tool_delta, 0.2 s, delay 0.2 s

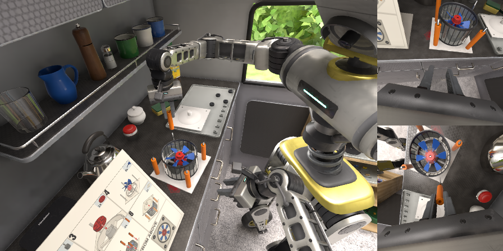R -106 437 565, 0 100 1, -98 0 -18, 16. L 71 561 329, -58 71 41, 58 0 81, 30. Base. Camera 1491, -5 66 75, 100 8 0

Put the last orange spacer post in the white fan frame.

R504502504500501500484 L500500500 B500500500
